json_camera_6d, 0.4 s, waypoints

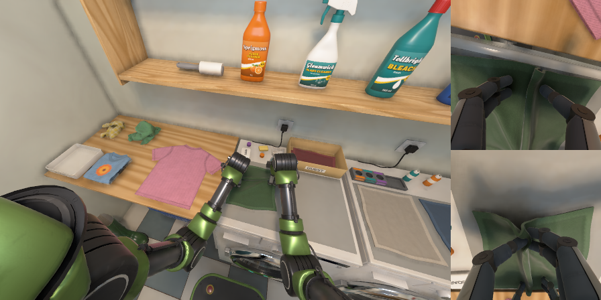R 231 150 823, -1 68 73, -18 72 -67, 0, tips 0 -6 141, 12 9 144, -12 8 144. L 63 155 864, 0 69 73, 15 -72 68, 44, tips 0 31 145, 12 -30 147, -12 -30 147. Base. Camera 757, 0 -69 -73
{"right": {"position": [0.231, 0.150, 0.823], "rotation": [0.984, 0.134, -0.118, -0.178, 0.716, -0.675], "gripper": 0.000, "thumb": [0.000, -0.006, 0.141], "index": [0.012, 0.009, 0.144], "middle": [-0.012, 0.008, 0.144]}, "left": {"position": [0.063, 0.155, 0.864], "rotation": [-0.989, -0.111, 0.101, 0.150, -0.719, 0.679], "gripper": 0.044, "thumb": [0.000, 0.031, 0.145], "index": [0.012, -0.030, 0.147], "middle": [-0.012, -0.030, 0.147]}, "base": [0.000, 0.000, 0.000]}

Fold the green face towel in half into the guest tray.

{"right": {"position": [0.231, 0.150, 0.823], "rotation": [0.983, 0.137, -0.121, -0.183, 0.714, -0.675], "gripper": 0.000, "thumb": [0.000, 0.014, 0.128], "index": [0.012, -0.011, 0.135], "middle": [-0.012, -0.011, 0.134]}, "left": {"position": [0.063, 0.156, 0.867], "rotation": [-0.989, -0.110, 0.101, 0.149, -0.719, 0.679], "gripper": 0.025, "thumb": [0.000, 0.016, 0.141], "index": [0.012, -0.018, 0.144], "middle": [-0.012, -0.018, 0.144]}, "base": [0.000, 0.000, 0.000]}
